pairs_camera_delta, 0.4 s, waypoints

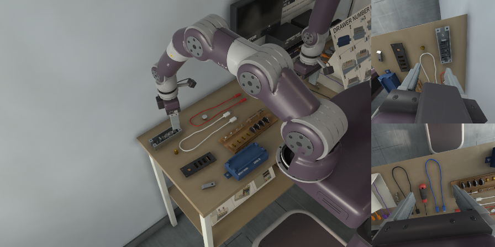R 441 -137 1141, 11 68 73, -80 49 -34, 94. L -43 -16 1123, 11 68 73, -25 -69 68, 62. Base. Camera 940, -11 -68 -73

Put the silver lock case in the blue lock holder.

R: position x=+1 y=+0 z=+0 rotation rx=+0.1 ry=-0.3 rz=+0.1 | L: position x=-27 y=+15 z=+31 rotation rx=-1.5 ry=-11.6 rz=-11.3 | base forward=+1 left=+0 turn_left=+0.0
